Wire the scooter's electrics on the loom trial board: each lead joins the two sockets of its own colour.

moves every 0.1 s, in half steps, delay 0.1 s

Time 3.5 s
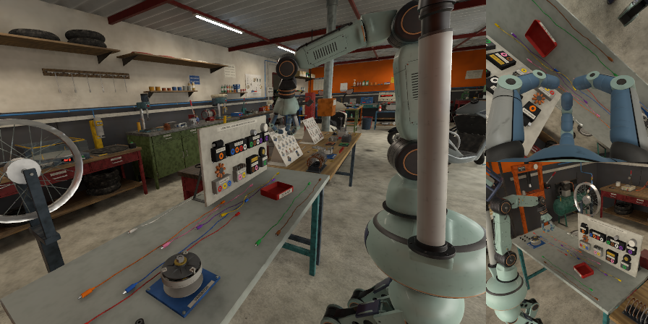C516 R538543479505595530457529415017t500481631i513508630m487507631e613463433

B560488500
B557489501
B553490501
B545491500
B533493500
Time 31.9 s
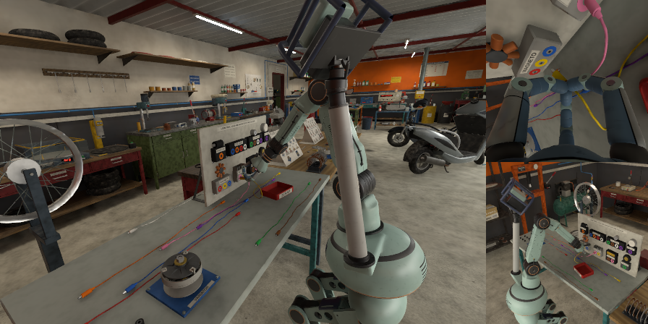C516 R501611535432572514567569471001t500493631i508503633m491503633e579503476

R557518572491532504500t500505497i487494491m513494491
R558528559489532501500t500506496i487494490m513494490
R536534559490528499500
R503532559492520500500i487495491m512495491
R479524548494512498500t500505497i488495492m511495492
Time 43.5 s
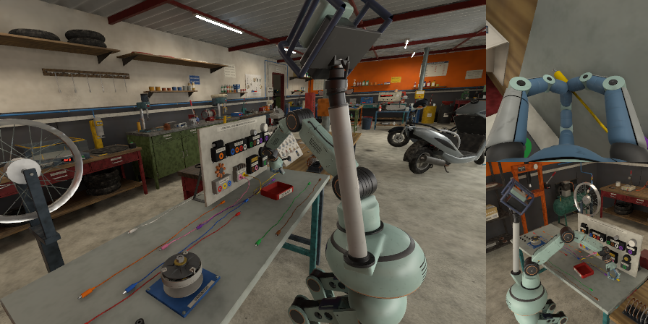C516 R558631614534580550454560435002t500493629i509503632m492503632e566533515

Rt500504498m511495492
Ri489496492
Rt500504498
R502498499
R515486490
R529472477501498498500
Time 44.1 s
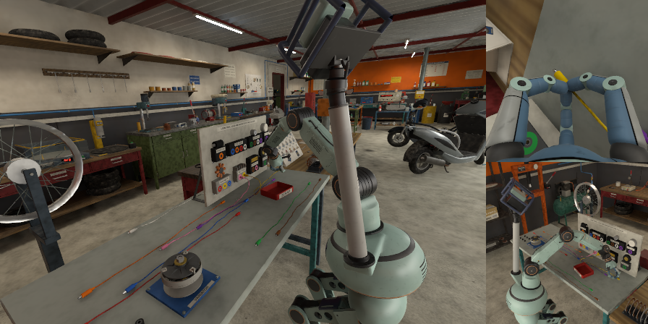C516 R559629613534580550454560435002t500493629i509503632m492503632e567531514

R527454455501492496500
R512444441502486494500
R483442431505478491500
R459450429507470489500
R442458432507468489500
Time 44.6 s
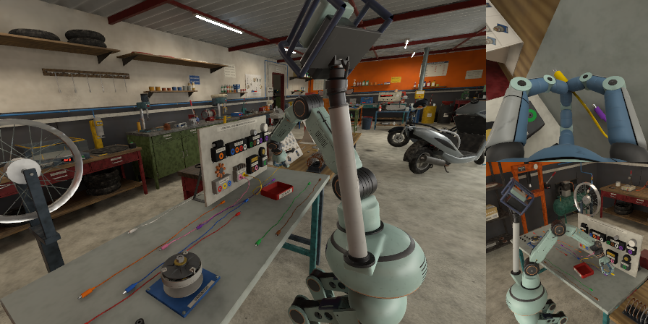C516 R558615598530575559470566431001t500493629i509503632m491503632e571516497

R436462439508468492500
R433468442508468494500
R431470442508466494500
R429474441508466494500
R431478442507464496500
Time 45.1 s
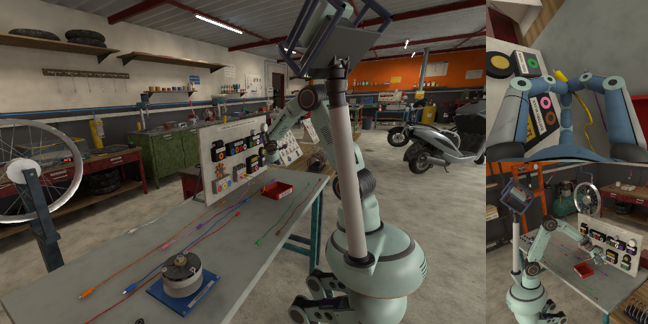C516 R540605581514569572497572431001t500493629i509503632m491503632e573508483

R434484438507464496500
R438488438507466498500
R441492436505466497500
R441496434505464497500
R446502431505464495500
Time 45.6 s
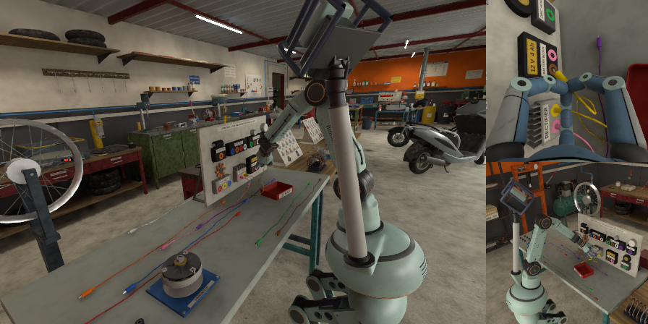C516 R520602562489563577524577440001t500493629i509503632m491503632e577503473

R449508430504464495500
R451514429501464496500
R453518427499466496500
R458522426500466494500
R459526422500464494500
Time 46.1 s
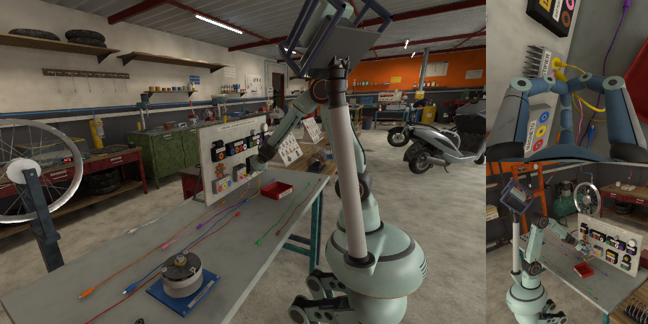C516 R508606543470563571544576452001t500493629i509503632m491503632e579502469

R461530423497464495500
R458532424497464495500
R455530430498464493500
R446532433496464493500
R438532448495468495500
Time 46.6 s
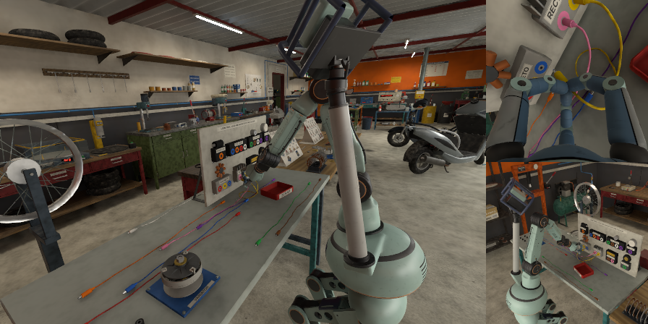C516 R496615523452567557562572468001t500493629i509503632m491503632e575503469

R431530465497472497500
R440522492499484498500
R453512512500494500500
R475504514
R492500506
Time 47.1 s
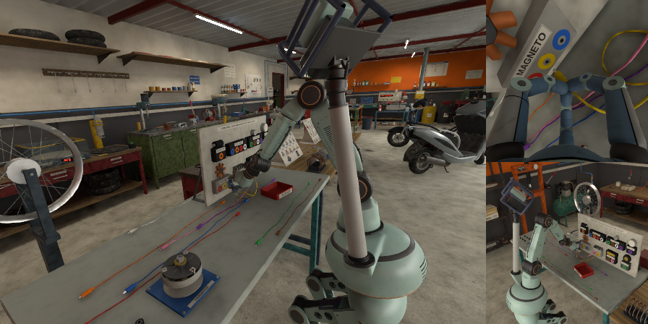C516 R482620520446568549567570476001t500493629i509503632m491503632e566507472

hold
hold
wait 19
R499498502
R495496503
R492496506
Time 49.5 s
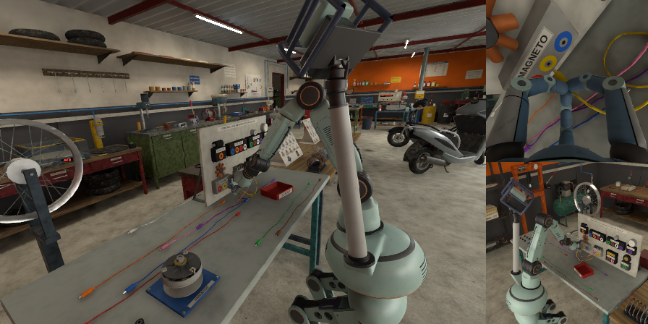C516 R481620520446568549567570476001t500493629i509503632m491503632e566507472

R492498506
R492498506
R490498506
R490500508
R490500508
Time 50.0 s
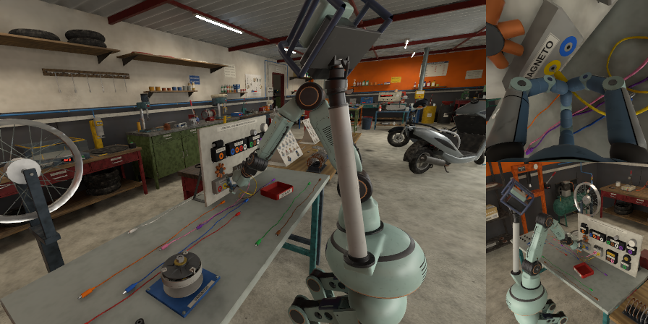C516 R479619522446568549567570476001t500493629i509503632m491503632e564508473

R490500506
R490500508
R487500509t500504498i489495492
R485500510
R483500510499500502500
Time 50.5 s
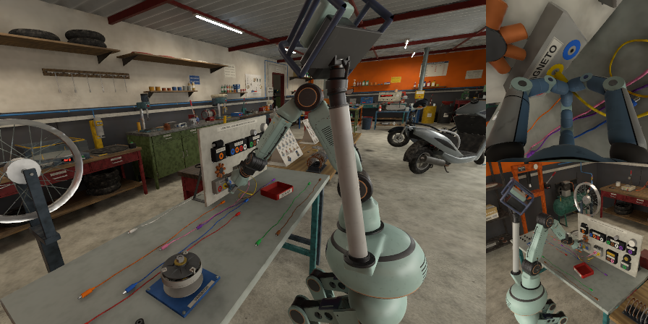C516 R477619523446568549567570476001t500494629i509505632m491505632e563509474

R482500512
R484500512
R480500513
R477502516
R474502518
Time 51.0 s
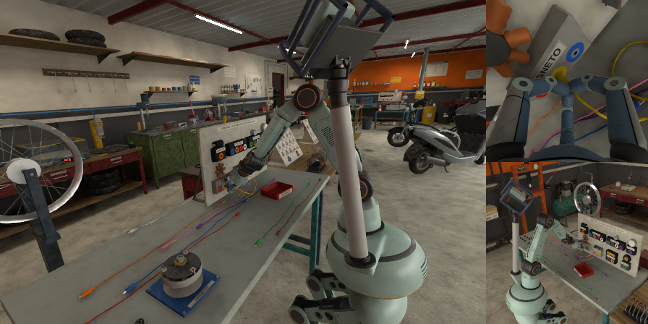C516 R476619524446569549567570476002t500496628i510507631m491507631e563509474

R472502519
R495504503500500500500
R497504503t500499501i490492495m511491495
Rt500501500i490493494
Ri489493493m511493493
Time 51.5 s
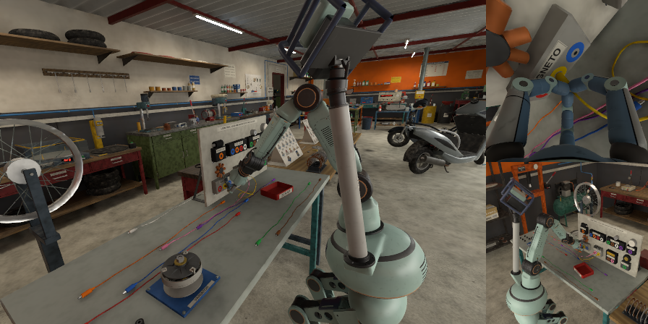C516 R476619524446569548567570475002t500495629i509506631m491506632e563509474

Rt500503499m512493492
hold
hold
R497502503502500501500
R502502501
R504502499
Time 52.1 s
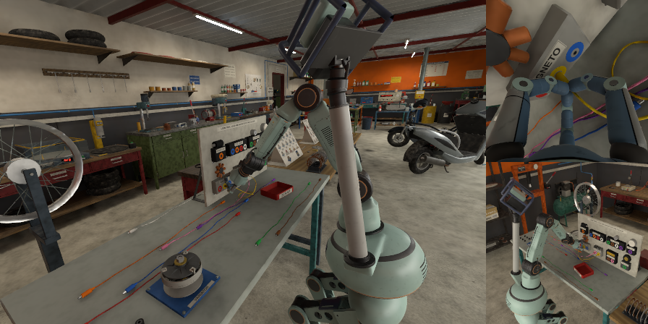C516 R476619523446568549567570476001t500494629i509505632m491505632e563509474

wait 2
Ri488494491m512494491
Rt500502499i491496493m509495493
Rt500495501i498500497m501500497
R505496497t500489502i506505499m494505499
R513488489t500488503i507506500m492506500
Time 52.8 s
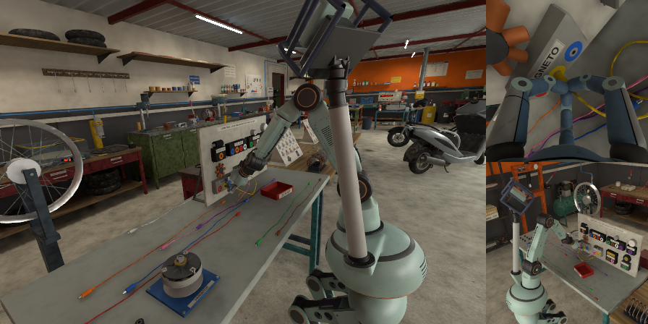C516 R477619523446568549567570476003t500491630i509504632m491504632e564508473

R523480477i508506501m492506501
R528470460497492497500i504503501m496503501
R530462444495482495500
R521464437493472494500
R507470436493466494500
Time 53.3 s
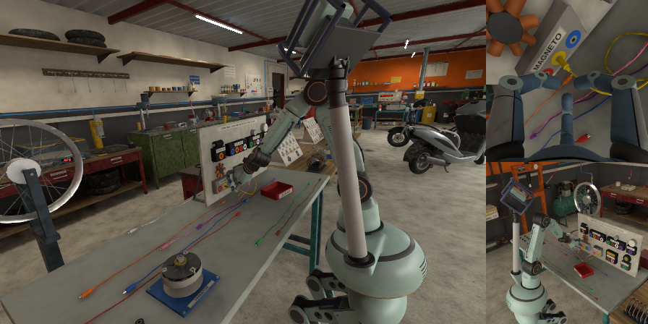C516 R483611513443571542570568481023t500481633i517510632m483510632e577502468

R495478443493464494500
R490482445493462494500
R486484451493464494500
R484486452493464494500
R479488455493464494500
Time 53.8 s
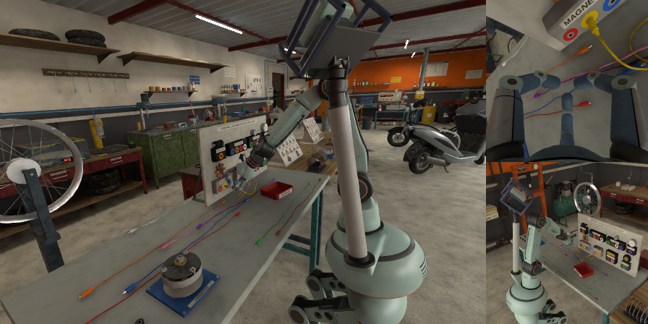C516 R482606497437576518577564502023t500481633i517510632m483510633e583500465

R476492458493462494500
R473496462493462494500
R471500463495462495500
R468504464495464495500
R466508466493464494500
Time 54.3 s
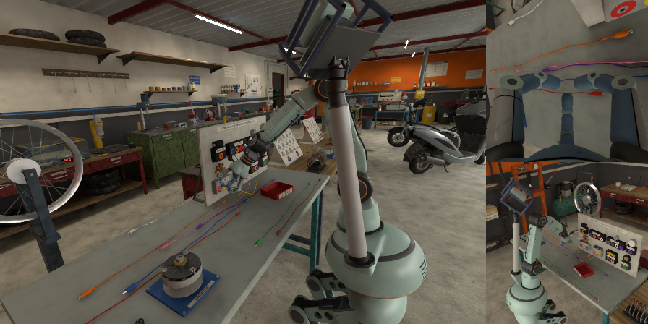C516 R475605485440580492576560527023t500481633i517510632m483510633e577502468

R461512469493464494500
R458514472495462496500
R457516474495464496500
R455520473495462496500
R457526474494464498500
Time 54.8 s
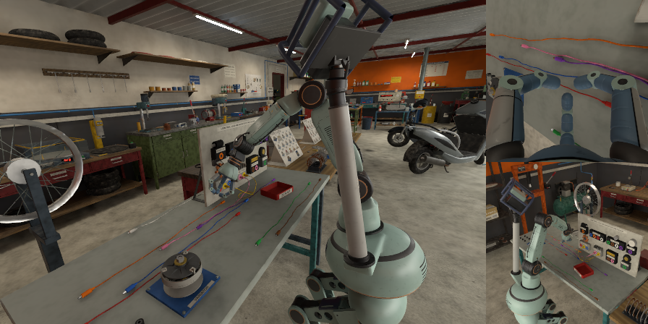C516 R464609476452582468566558549023t500481633i517510632m483510633e561510473

R456534471494464500500
R456546471496466501500
R460556472496470501500
R474558481498482501500
R486552490499494502500
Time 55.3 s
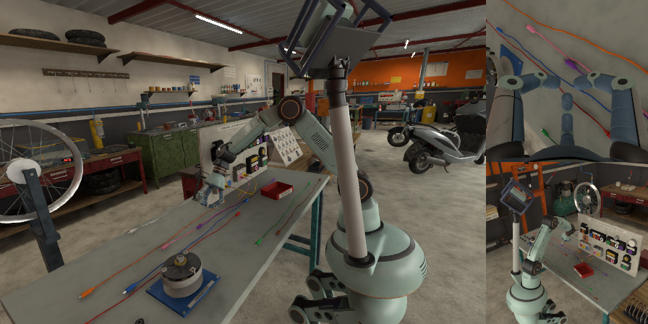C516 R454621468465580451548560564023t500481633i517510632m483510633e544523477

R495530495
hold
hold
hold
R494514492
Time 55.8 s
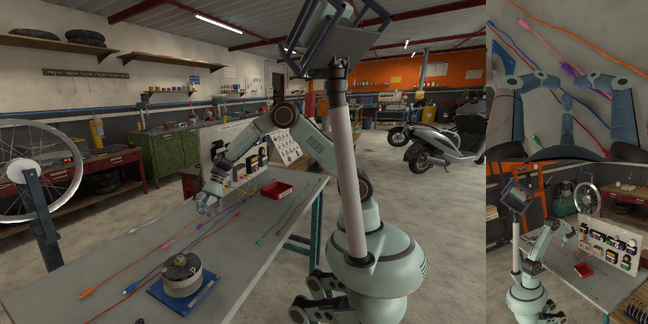C516 R453626467465580451547560564023t500481633i517510632m483510633e542524478

R488526484500498500500
R485532479
R486532482
R492528490
R497524495
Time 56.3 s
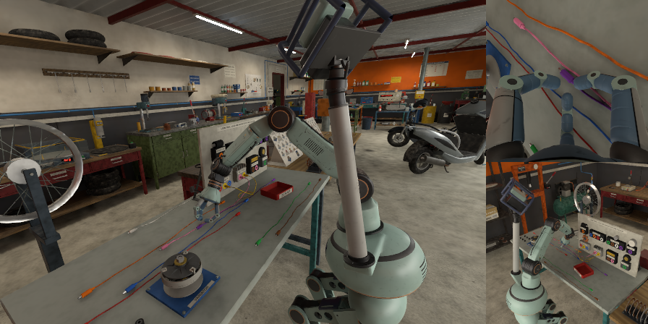C516 R450634463465580451546560565023t500481633i517510632m483510633e537529477

R500518500
R500512500
hold
Ri500500501
hold
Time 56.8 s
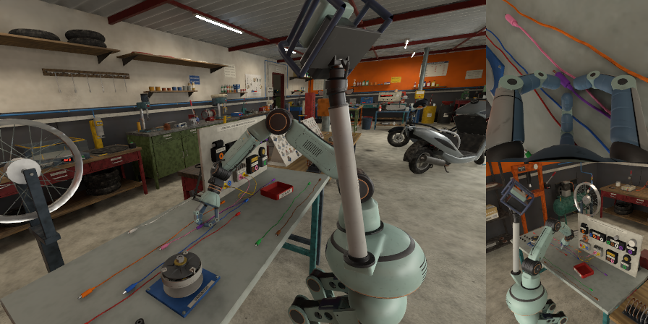C516 R449637462465580451546560565022t500481633i516509632m483510632e536530477

hold
hold
R500504500t500503500i498500501m502499500
Rt500505500i496498501m504498500
R501506498t500505499
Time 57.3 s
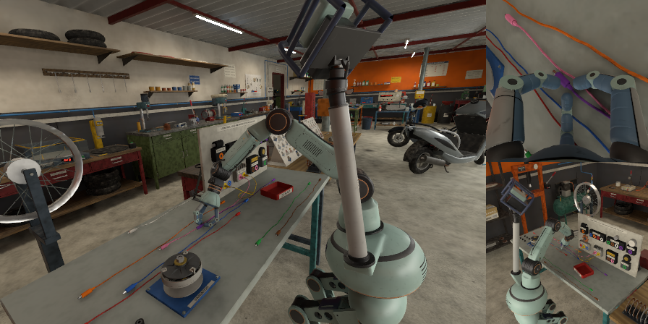C516 R449637463465580451546560565020t500482633i515508632m484509632e536530477

Rt500505500i496498500m504498500
R501506498t500504500i495498500m504498500
Rt500504500m504498500
R498504499502500501500t500499500i496499500m504499500
Rt500499500i496498500m504499500
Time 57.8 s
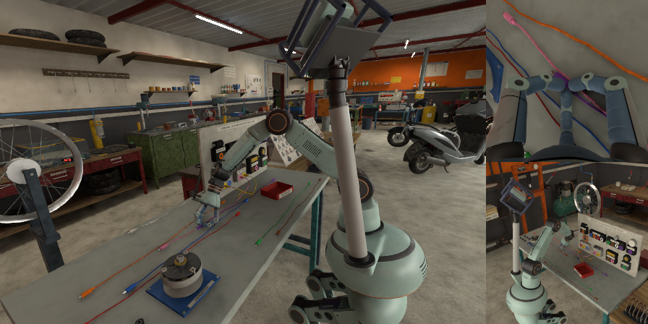C516 R449637462465580451546560565006t500488632i509505633m490505633e536530477

R501506498t500501499i498499499m502500499
R501504498t500505498i495498496m506498496
R501500498t500506497i494498495
R501496498i493497495m507497495
R500486500t500504498i492496494m508496494
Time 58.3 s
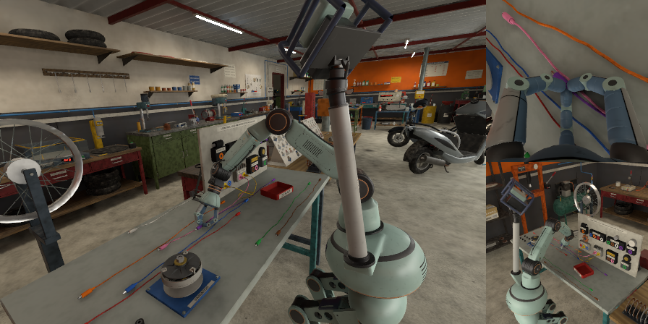C516 R450637462465580451546560565004t500491631i509505633m490505633e536530477

R500476500t500503499i491496494m509496494
R500468500t500503499i491496494m509497494
R500464500t500504498i490496493m510496493
R500476500i489495492m511496492
Rt500505498m512495492
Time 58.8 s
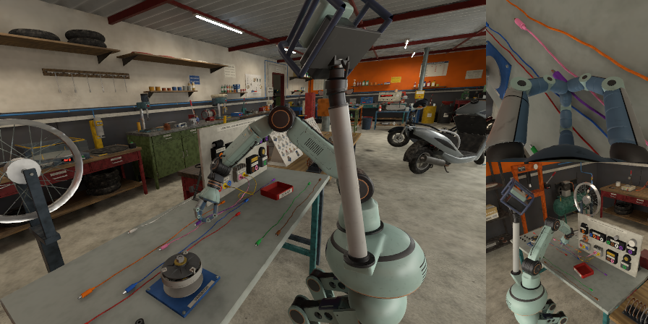C516 R450630462465580452546560565001t500493630i508503632m491503632e539527476

hold
Ri488494491
hold
hold
hold
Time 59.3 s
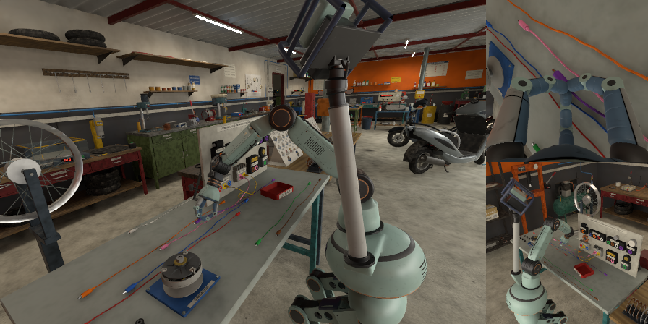C516 R450630462465580451546560565001t500493630i508503633m491503633e539527476

hold
hold
hold
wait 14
R516496519
R533492538500498500500
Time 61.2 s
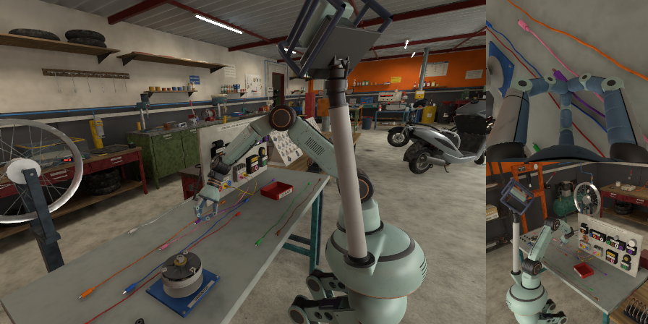C516 R451629464465580452546560565001t500493631i508503633m491503633e540526477

R554486544
R571476538
R586464513499502498500
R589458491
R586456503499510498500
